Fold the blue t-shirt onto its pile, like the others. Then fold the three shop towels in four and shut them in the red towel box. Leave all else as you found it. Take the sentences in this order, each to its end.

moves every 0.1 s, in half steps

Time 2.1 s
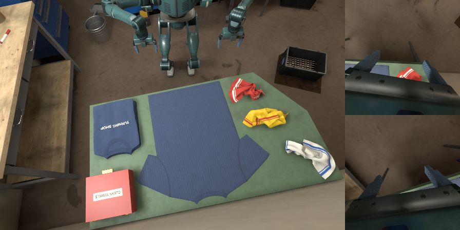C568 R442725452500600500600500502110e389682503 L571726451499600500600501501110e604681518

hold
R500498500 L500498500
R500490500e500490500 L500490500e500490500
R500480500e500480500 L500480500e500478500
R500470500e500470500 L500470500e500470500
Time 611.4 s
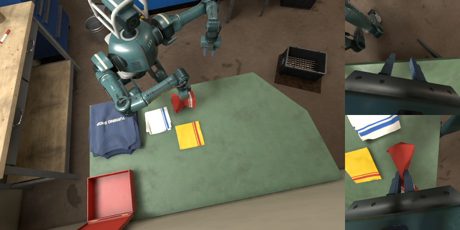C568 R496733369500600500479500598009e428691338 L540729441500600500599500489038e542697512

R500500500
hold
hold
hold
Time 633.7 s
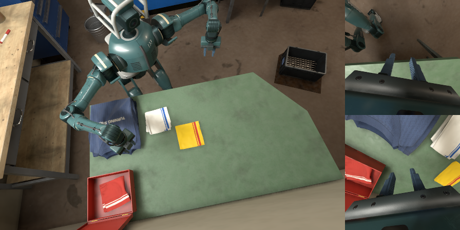C568 R428723296506600495555501583039e361693329 L540729441500600500599500489038e542697512

R544502579502474502500
R542504583500474502500
R544506587498474502500e520490496
R544508591498474502500
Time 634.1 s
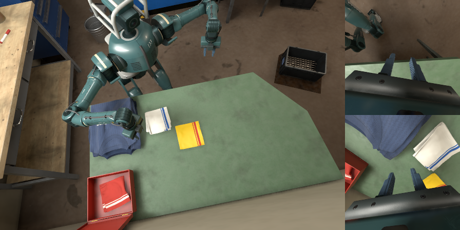C568 R439724316504600495535503594042e365692328 L540729441500600500599500489038e542697512

R542512593500474502500
R542514593500474504504
R540516591498474504500
R536516587498474502500
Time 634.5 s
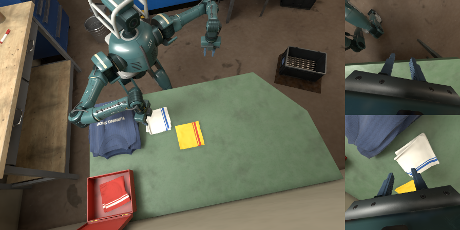C568 R448728337502600494516505599046e373691326 L540729441500600500599500489038e542697512

R532518579500474502500
R528520571500474502500e544494497
R521522562498474502500
R515520552498476502500
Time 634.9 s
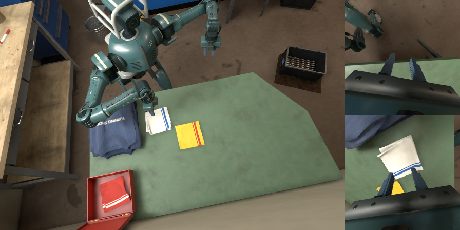C568 R453732352502600493496507600046e384691325 L540729441500600500599500489038e542697512

R509524540498482502503
R507526530498488502500
R505530526500492500500
R502532520500494500500
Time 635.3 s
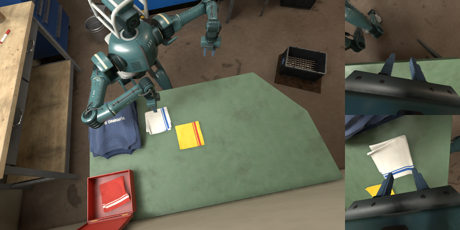C568 R454738358501600492487508599049e389693325 L540729441500600500599500489038e542697512

R500528512498494500500
R502520506498496500500
R500510504500498500500
hold
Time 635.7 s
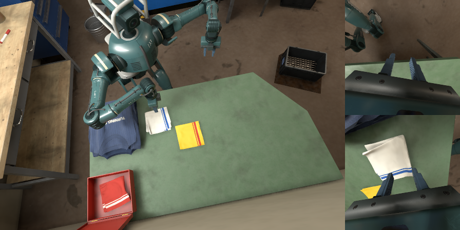C568 R454742360501600492484509598049e390695324 L540729441500600500599500489038e542697512

hold
hold
R498512500
R496528500500498500500
R494544500500496500500
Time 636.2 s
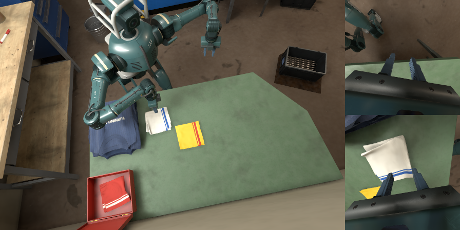C568 R454745360501600492484509598049e389696324 L540729441500600500599500489038e542697512

R492552500
R492550500500496500500
R496542500
R498534500
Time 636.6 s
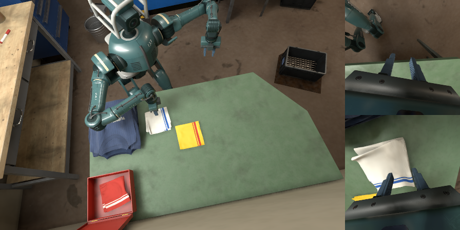C568 R452755360502600492481508598049e388702324 L540729441500600500599500489038e542697512

R500530500
R500526500e500504500
R500522500e504504502
R500516500
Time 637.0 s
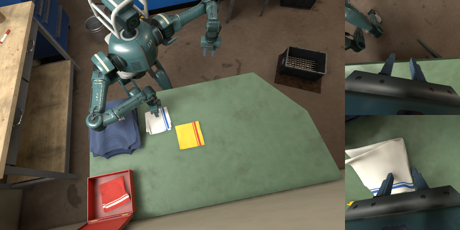C568 R452761360502600492481508598049e388704324 L540729441500600500599500489038e542697512

R500514500
R500508500
R500504500
hold
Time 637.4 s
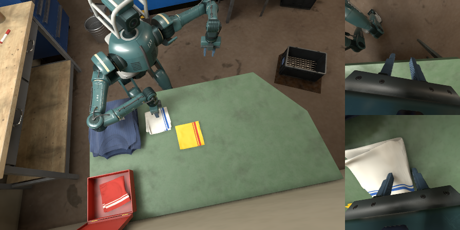C568 R452763360502600492481508598049e388705324 L540729441500600500599500489038e542697512

hold
hold
R500502500
R500504500
hold
hold
R500506500
R500508500
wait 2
R500508496498500500493
R502508494498500500486
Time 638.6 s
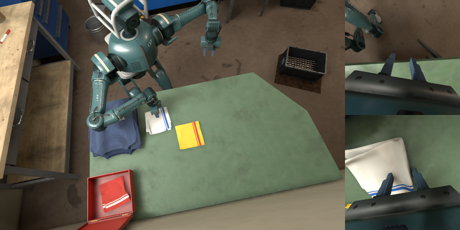C568 R452763360502600493481508598048e388705324 L540729441500600500599500489038e542697512

R502508490
R502506486498500498490
R502506486
R502506490498500500490
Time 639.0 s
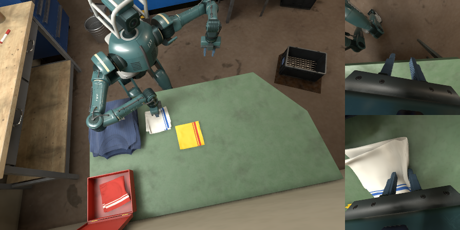C568 R453763358502600492481508598029e387706324 L540729441500600500599500489038e542697512

R502506490
R500506492500500500490
R500506492500500500500
R502506492500500500494
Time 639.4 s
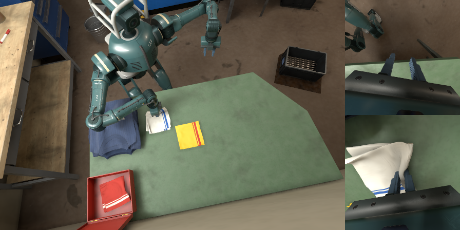C568 R453763357502600492481509598012e387705324 L540729441500600500599500489038e542697512

R502506490500500500494
R500508490
hold
R500508496
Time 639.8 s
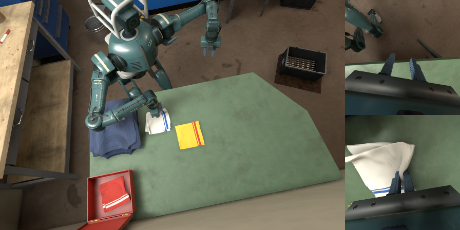C568 R453763355502600491481509598009e386705324 L540729441500600500599500489038e542697512

hold
hold
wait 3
R498502498
R500496498
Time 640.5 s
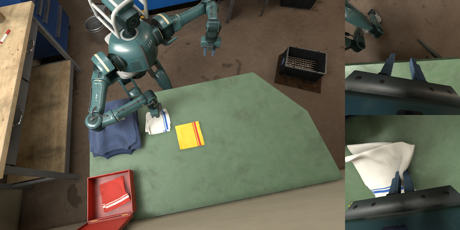C568 R453763355502600491481509598008e386705324 L540729441500600500599500489038e542697512

R500486498
R500476496
R500472494
R502472492
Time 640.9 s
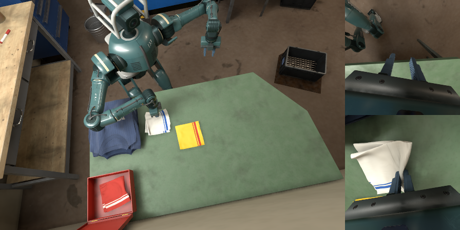C568 R453758354502600492481509598008e386703324 L540729441500600500599500489038e542697512

R502472492
R502470492
R502470492
R502472490502500502500
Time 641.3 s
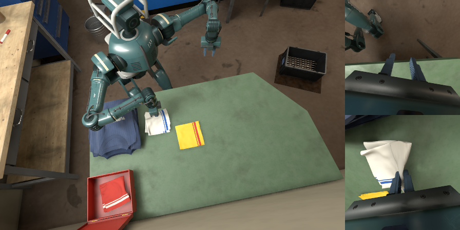C568 R454752352502600492481509598008e385700324 L540729441500600500599500489038e542697512

R502470488504500502500
R502470488
R502470486504500500500
R504468484504500500500
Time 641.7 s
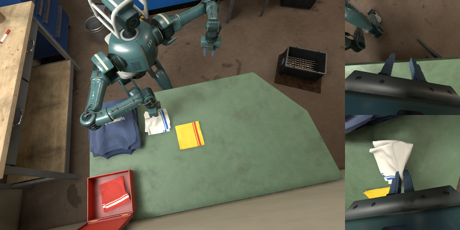C568 R454745349501600495481505598008e384698324 L540729441500600500599500489038e542697512

R504468482504500502500e494480500
R502468482504500502500
R502468480504500502500
R504468480504500502500
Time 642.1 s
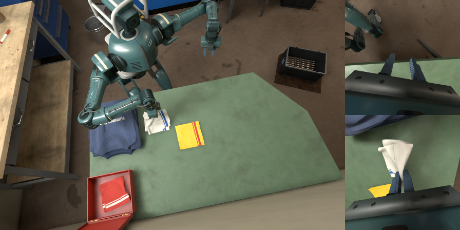C568 R455738345500600498481502598008e384694324 L540729441500600500599500489038e542697512

R504474484504500500500
R502482488
hold
R500498498
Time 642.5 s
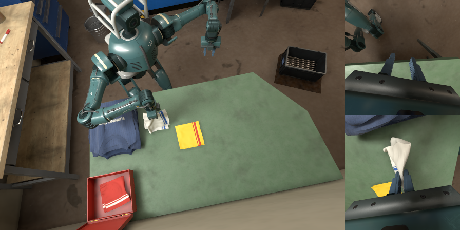C568 R455734343500600500480500598008e383693325 L540729441500600500599500489038e542697512

hold
hold
hold
hold
R502484494502506500500
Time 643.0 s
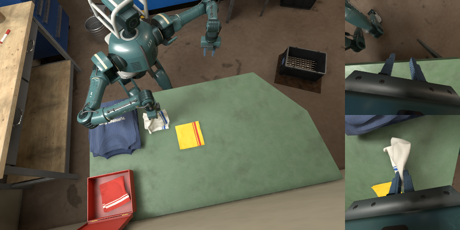C568 R455734343500600500480500598008e383693325 L540729441500600500599500489038e542697512

R502466484502512498500
R501446474500518496500
R499430466500522496500
R497426462500524496500
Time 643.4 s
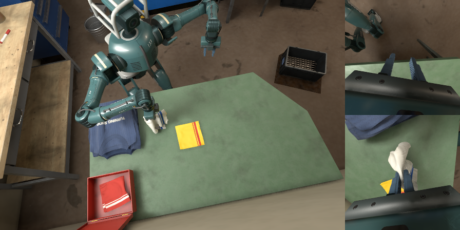C568 R455723337503600500493500600008e383689325 L540729441500600500599500489038e542697512

R493434462500526496500e488462508
R491444458500526496500e482458510
R489452458500526496500e486470508
R487466458498526494500e482484506
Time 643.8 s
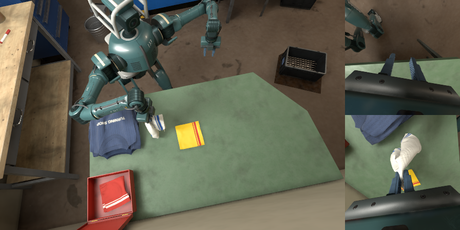C568 R454711330505600499510500599008e380681327 L540729441500600500599500489038e542697512

R483478454496528494500
R473484453496530492500
R463488451494530492500
R451490447492530492500
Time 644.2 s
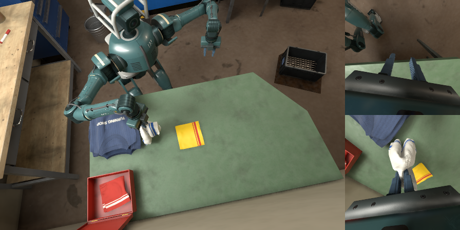C568 R449706320510599495532501595008e373681328 L540729441500600500599500489038e542697512

R443490445494532492500
R435488443494532490500
R429490442494530492500e438510515
R425492442494530492500
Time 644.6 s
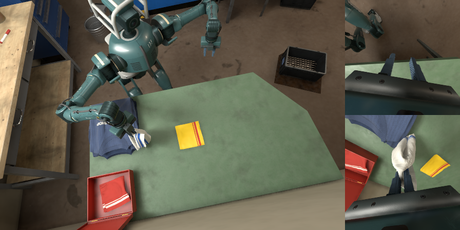C568 R434704306515598486556503583008e361684330 L540729441500600500599500489038e542697512

R421492440494532492500
R419494440494530492500
R419494440494530492500
R419496440492532492500
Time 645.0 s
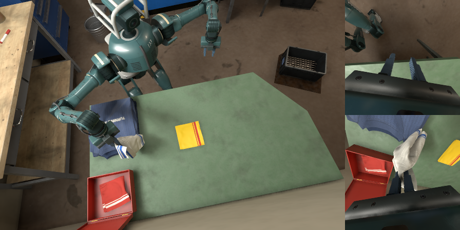C568 R416702293518596478574502567008e349688334 L540729441500600500599500489038e542697512

R421498440492530492500
R425498442494528494500
R425500442496524496500
R421502440496522498500e480504512
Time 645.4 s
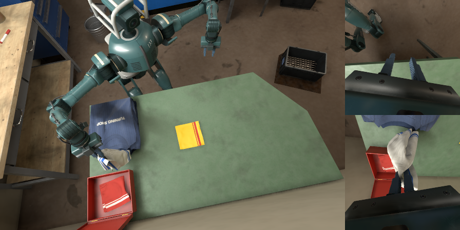C568 R400702280517594470587500550008e343691338 L540729441500600500599500489038e542697512

R415506438496520498500e484500510
R413506436496518500500
R417508440496516500500
R449506463498510500500
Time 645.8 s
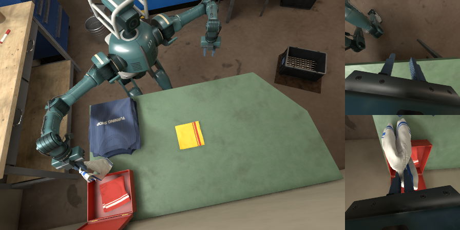C568 R383703267514593466592500539008e340692339 L540729441500600500599500489038e542698512

R482502488
hold
hold
hold
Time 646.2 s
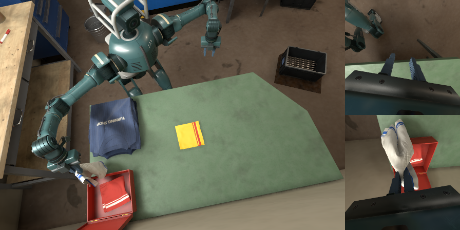C568 R379703264513593465593500536008e340692339 L540729441500600500599500489038e542698512

hold
hold
hold
R465506473498508500500
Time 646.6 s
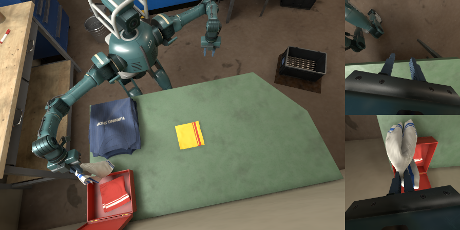C568 R379703264513593465593500536008e340692339 L540729441500600500599500489038e542698512

R431512448496516500500
R423516442498518498500
R435514447498518498500
R451514453496518500500
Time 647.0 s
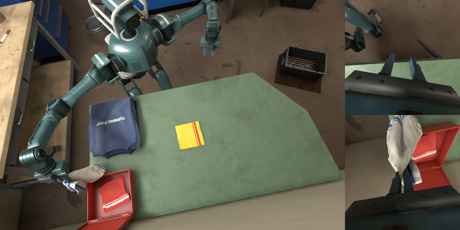C568 R364706253510592462597500524007e343691338 L540729441500600500599500489038e542698512

R463518461496516500500
R477524466496510500500
R485530472
R489538476500502500500
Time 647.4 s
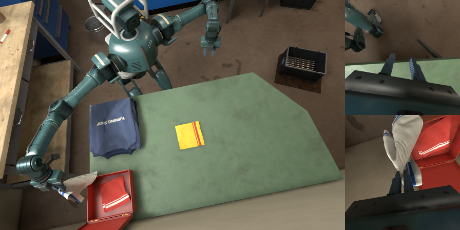C568 R358711245507591460599500516007e346691336 L540729441500600500599500489038e542698512

R494542480500502500500e506504494
R496542482e504504494
R500538486500502502500
R514532488502502502500
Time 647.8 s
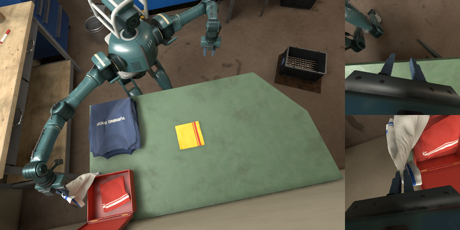C568 R357720241506591460599500514007e348692334 L540729441500600500599500489038e542697512

R526528491506502500500
R538524495506502500500
R546522499506502502500
R548520499506500502500
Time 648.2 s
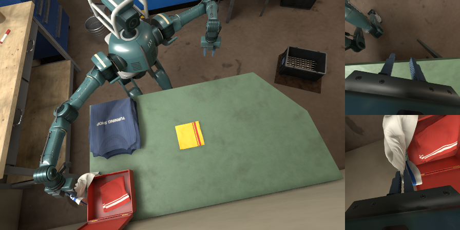C568 R365726239504593464599500513007e353693332 L540729441500600500599500489038e542697512

R544520499506500500500
R540520499506500500500
R538520501504500500500
R536518501504500500500
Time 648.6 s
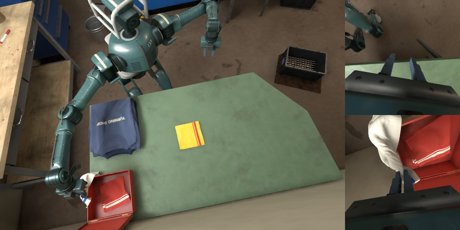C568 R374731239504595468599500513007e358694329 L540729441500600500599500489038e542697512

R536518501504500500500
R538518501506500500500
R536516503
R526512503504500500500
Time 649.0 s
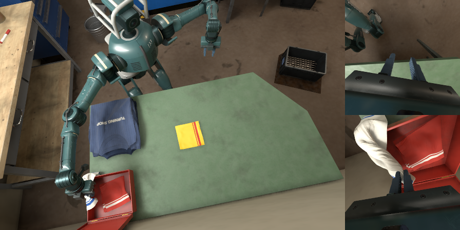C568 R382735240504596471599500512007e363695328 L540729441500600500599500489038e542697512

R518508502
R510504502
hold
hold
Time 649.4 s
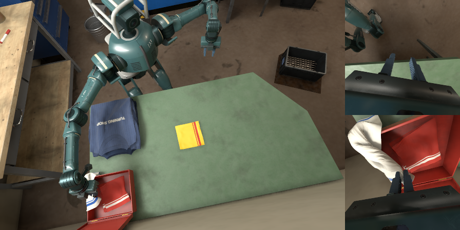C568 R385736240504596472599500512007e364695327 L540729441500600500599500489038e542697512

hold
hold
hold
R496492502
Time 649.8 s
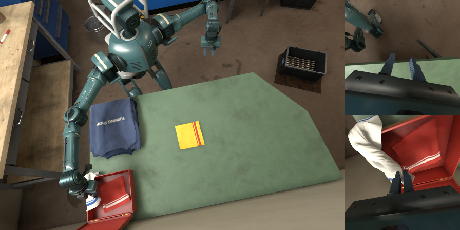C568 R384736240504596472599500513007e364695327 L540729441500600500599500489038e542697512

R494482504
R490468508498500500500
R488458510
R486454514498500500500
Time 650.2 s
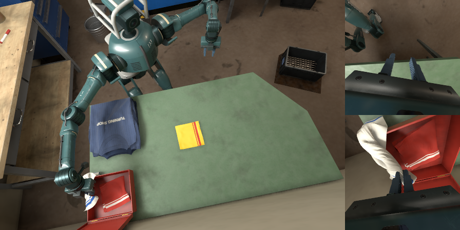C568 R382729242504596471599500512007e362694328 L540729441500600500599500489038e542697512

R488452514498500500500e478478512
R490450516498500500500
R492448516498500500500
R494448518498500500500
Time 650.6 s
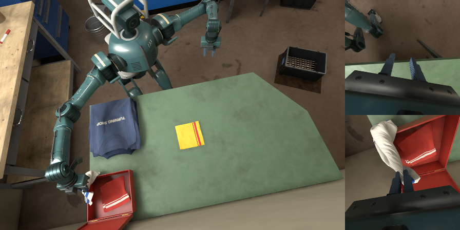C568 R380718245504595470599500512007e357689330 L540729441500600500599500489038e542697512

R496448520498500498500
R496444520496498498500
R498442520496498500500
R500440522496498500500
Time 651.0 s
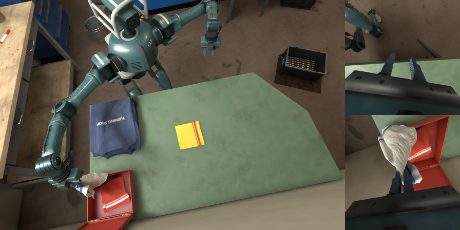C568 R379706250505594467599500513007e354686332 L540729441500600500599500489038e542697512

R501438524496498500500
R499438526496496498500
R501440526496496498500
R505442526496496500500
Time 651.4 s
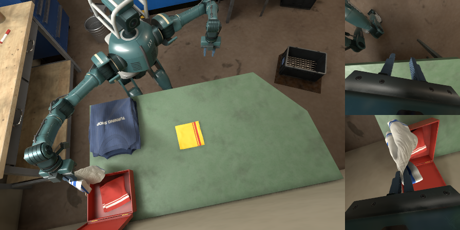C568 R379692256506593464599500516007e353683334 L540729441500600500599500489038e542697512

R509440528496496500500
R517438532496494500500e502472508
R525438533498494500500
R531442535498494498500
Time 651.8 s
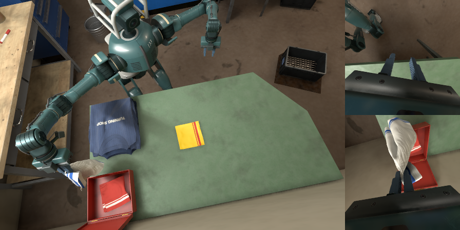C568 R382679263507592462598500520007e354677335 L540729441500600500599500489038e542697512

R537448537498492498500
R539464539500492500500
R541480539500490500500
R541490539502488502500
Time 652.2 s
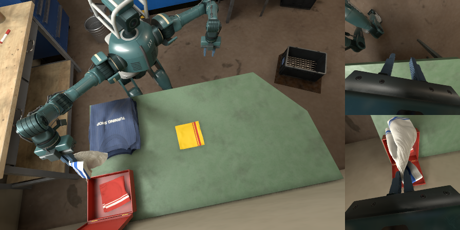C568 R391671271510592461597500526007e356674335 L540729441500600500599500489038e542697512

R543496541506488502500e502490504
R549496543506488502500e500482508
R553496545506486502500e502480508
R557498545506486502500e510482504
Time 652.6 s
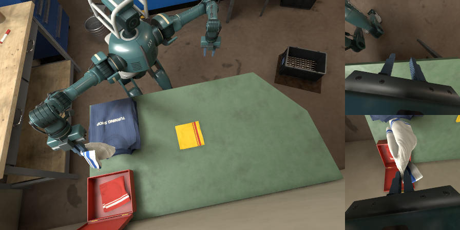C568 R401670281512593466594501535007e356671337 L540729441500600500599500489038e542697512

R559498545506486502500e514484502
R563498547506486502500e518484502
R567496549506486502500e522478504
R571498548506486502500e522468510
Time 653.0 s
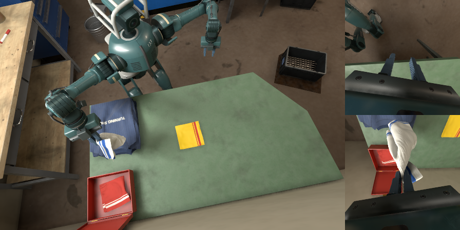C568 R415669291513595471589501545007e360667337 L540729441500600500599500489038e542697512

R573498548506486502500e522458518
R577498550506486502500e532462513
R577498550506488500500e538472505
R563500541504490500500e534484501
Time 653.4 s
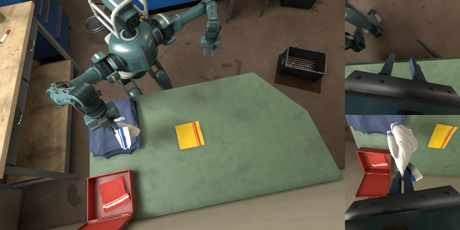C568 R431669302514596477585500553008e367659339 L540729441500600500599500489038e542697512

R543502527502492500500e526490501
R520500514502496500500e514496500
R506498504
hold
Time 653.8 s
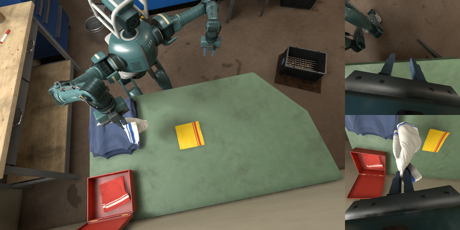C568 R437669306514597479583500556008e371658339 L540729441500600500599500489038e542697512

hold
hold
hold
hold
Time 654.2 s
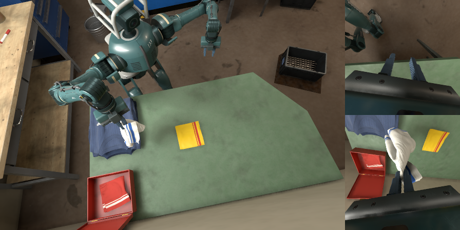C568 R437669306515597479583500556008e371658339 L540729441500600500599500489038e542697512

hold
hold
hold
hold
